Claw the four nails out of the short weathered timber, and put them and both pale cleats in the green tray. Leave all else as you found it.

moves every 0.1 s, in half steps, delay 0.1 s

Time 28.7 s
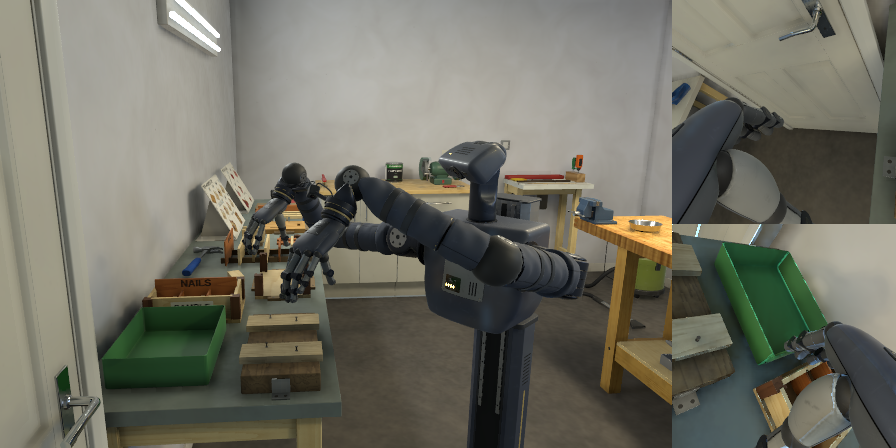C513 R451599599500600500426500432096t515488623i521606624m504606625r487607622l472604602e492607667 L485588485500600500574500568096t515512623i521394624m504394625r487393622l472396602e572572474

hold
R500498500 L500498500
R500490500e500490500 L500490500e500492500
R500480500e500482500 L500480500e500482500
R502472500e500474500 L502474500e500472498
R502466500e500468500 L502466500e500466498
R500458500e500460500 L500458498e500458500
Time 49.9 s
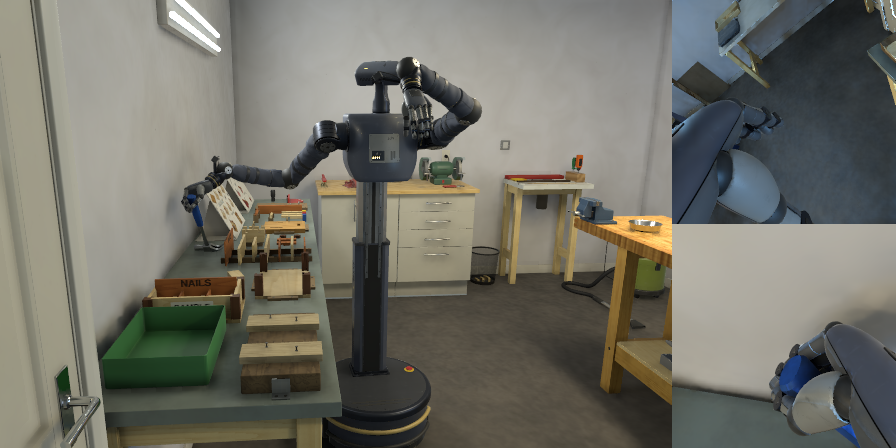C513 R359594734501565424400499498000t515544620i521553623m504551622r488558620l472559608e448580813 L555522634500600500487500599096t515512623i521394624m504394625r487393622l472396602e614505699

R498454585464500498500i499488495
R499460587464500498500
R501466589464500498500t503516493m500497499r500499500l501496499
R501472591464500498500
R498478593464500498500
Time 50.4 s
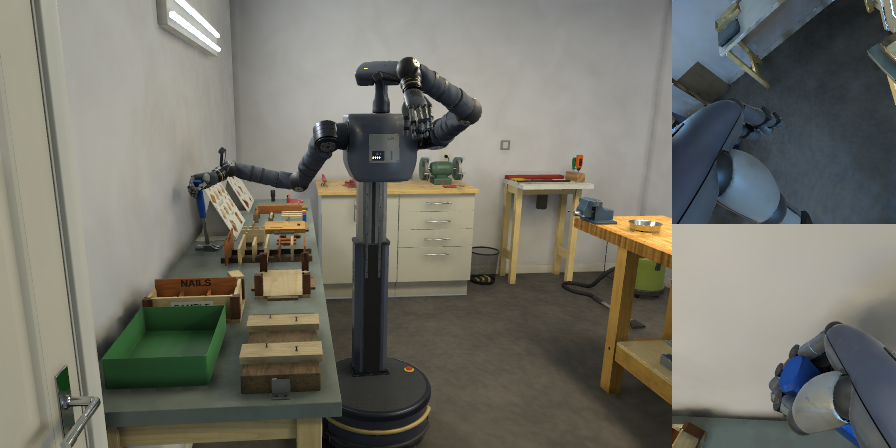C513 R358582758501536407400500498000t516544621i521552623m504550622r488557620l473559608e458584817 L555522634500600500487500599096t515512623i521394624m504394625r487393622l472396602e614506699

R498486593466500498500i499488495r500499500
R499492591466500498500
R500496585468500499500
R500500571474500500500i498488495r500499500
R501502541484500499500t502516494
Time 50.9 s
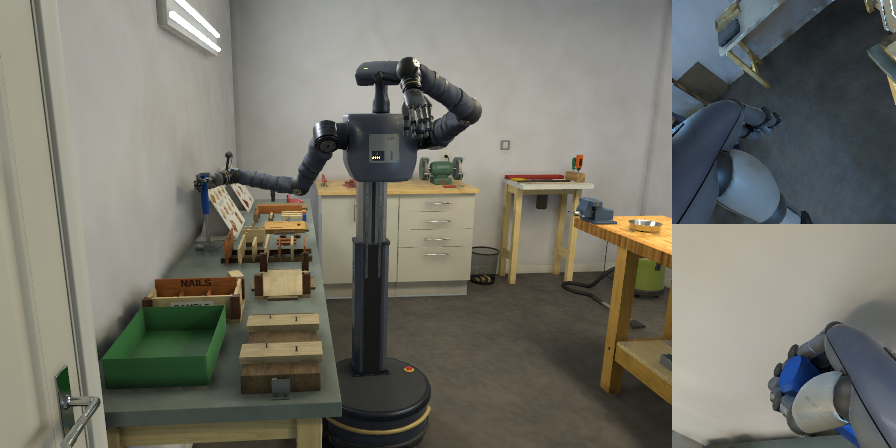C513 R358578782501504400400499499000t516544621i522552624m504549622r488556620l473558608e459587814 L555522634500600500487500599096t515512623i521394624m504394625r487393622l472396602e614506699

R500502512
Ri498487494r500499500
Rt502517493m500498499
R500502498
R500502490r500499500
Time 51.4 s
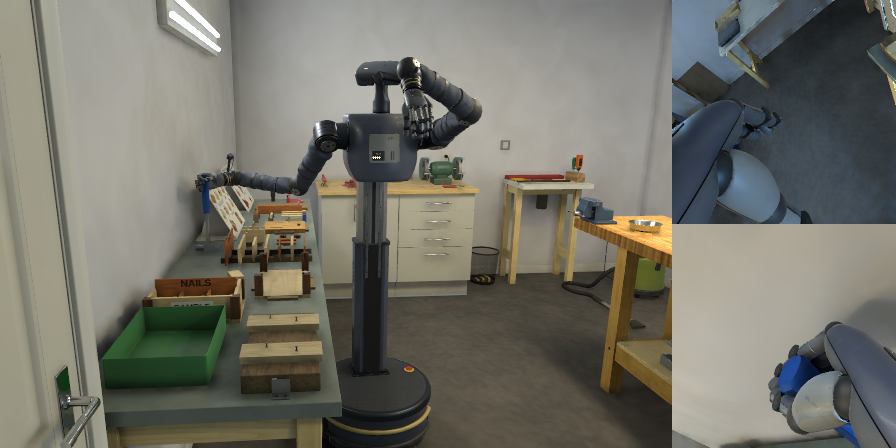C513 R358577785501500400400499499000t516543621i522552624m504549622r488554620l473558608e458587813 L555522634500600500487500599096t515512623i521394624m504394625r487393622l472396602e614506699

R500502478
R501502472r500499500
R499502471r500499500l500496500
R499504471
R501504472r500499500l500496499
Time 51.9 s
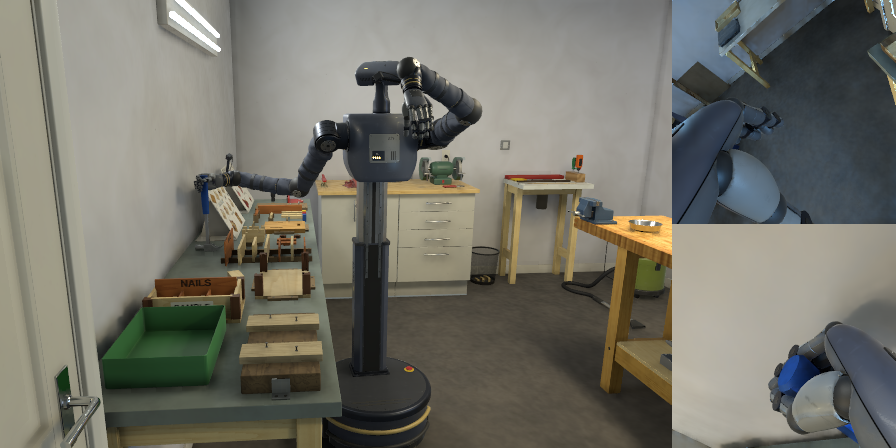C513 R358577779502500400400499498000t516543621i522552624m504549622r488553620l473557608e459589812 L555522634500600500487500599096t515512623i521394624m504394625r487393622l472396602e614506699

R500502474l500495499
R500502478t502512495i498490496l500497499
R500502486t501504499i499497499m500499500l501500500
Rt500499500i501501500m500501500r500501500l500502500
Rt500498500i501502500m500502500r500503500l499504501
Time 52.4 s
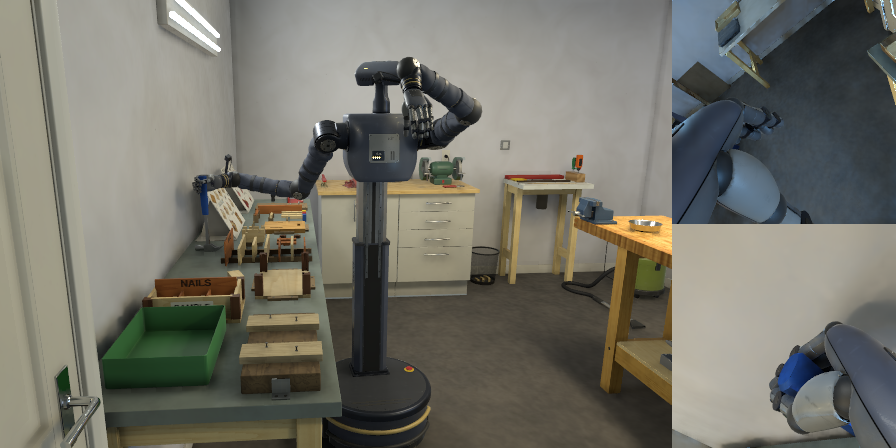C513 R358578773501500400400499499000t516543622i521553624m504549623r488552620l473555608e460591810 L555522634500600500487500599096t515512623i521394624m504394625r487393622l472396602e614506699

Rt500496500i501503500m500504500r500505500l499505501
Rt500495500i500504500m500505500r500505500l500505500
Rt500485502i500513501m500515502r500512501l500511500
Rt500475502i500519501m500518502r500516501l500517501
Rt500474502i499517501m500515502r500513501l499516501
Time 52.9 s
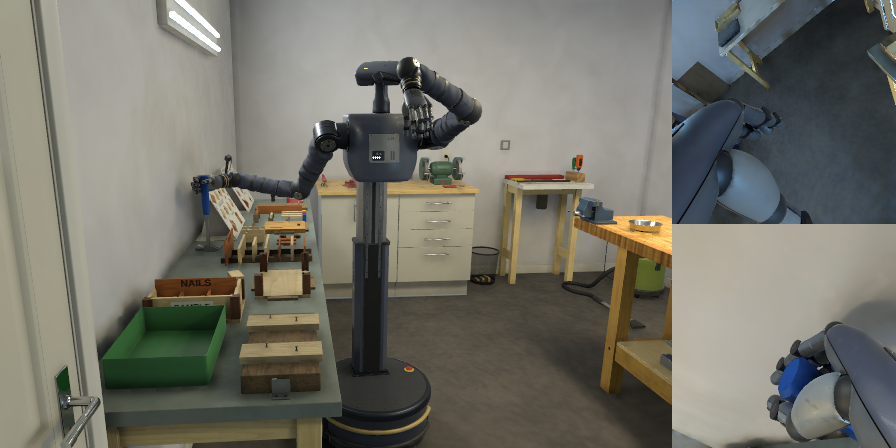C513 R358578773501500400400500499015t516532623i522563625m504561624r488563621l472566609e460591810 L555522634500600500487500599096t515512623i521394624m504394625r487393622l472396602e614506699

Rt499487501m500513501r500511501l500510500
Rt499498500i499504500r500507500
Rt500503500
Rm500502500
hold
hold
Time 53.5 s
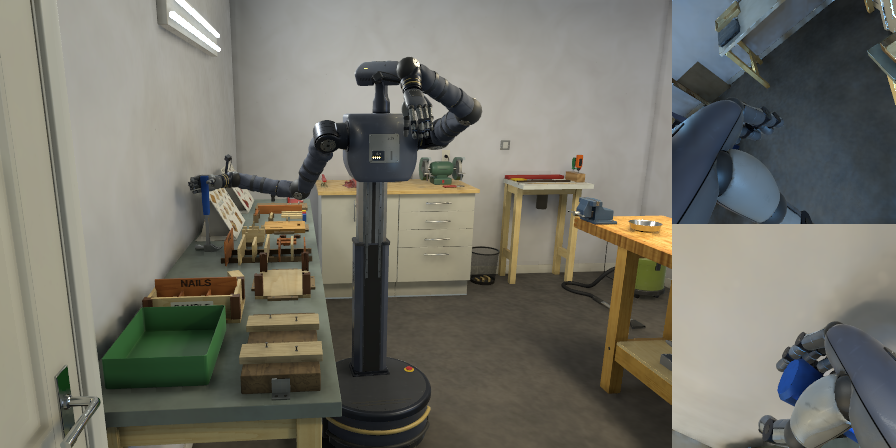C513 R358578773501500400400500499046t515516624i521577625m504578625r488578621l472580609e460591810 L555522634500600500487500599096t515512623i521394624m504394625r487393622l472396602e614506699

hold
R499498518
R500498536
R501500545
R499500542
R500500536
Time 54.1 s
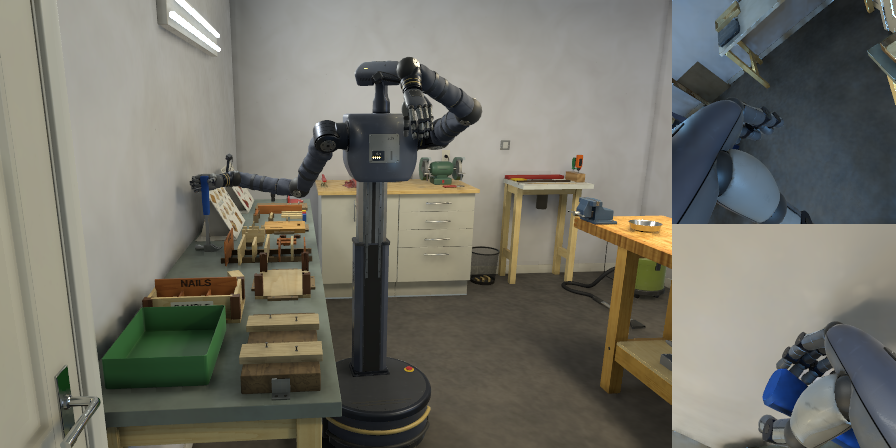C513 R358578781501500400400500499046t515516624i521577625m504578625r488578621l472580609e459589811 L555522634500600500487500599096t515512623i521394624m504394625r487393622l472396602e614506699

R501500529
R499500516
hold
hold
R510500500
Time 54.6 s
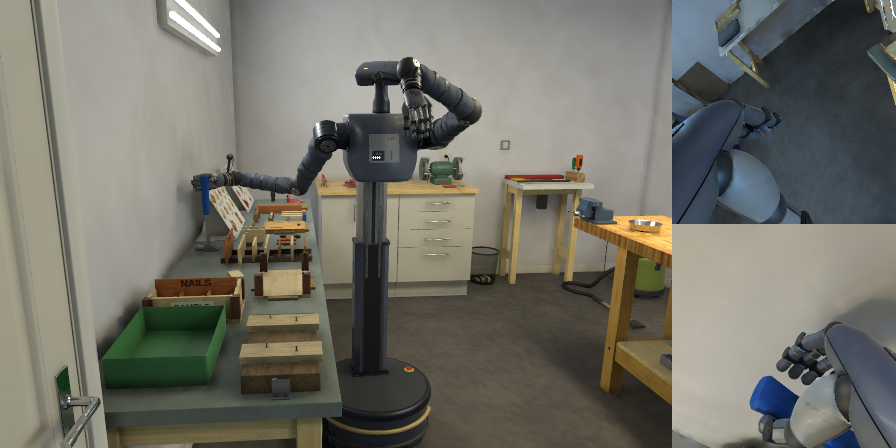C513 R358578786501500400400500499046t515516624i521577625m504578625r488578621l472580609e458587813 L555522634500600500487500599096t515512623i521394624m504394625r487393622l472396602e614506699

R516502501t500504500i500496500m500496500r500496500l500495500
R512502502t500505500i500495500m500495500r500495500
Rt500505500m500495500l500495500
Rt500504500i500496500m500495500r500495500l500495500
R500500500t500504500i500496500m500495500r500496500l500495500
